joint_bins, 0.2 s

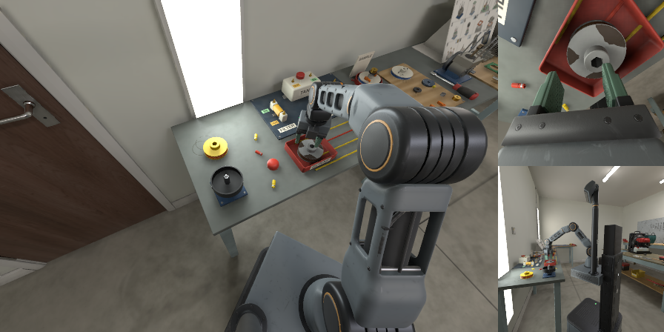R joints -27 32 93 0 55 -165, 500 224 80, 0 0 -100, 20 -98 0, 56. Torso joints 417. Base. Head 27 58. Camera 1 197 631, 47 24 -85, 46 -89 0

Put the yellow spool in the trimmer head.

110 130 123 128 131 144 153 128 128 128 128 128 128
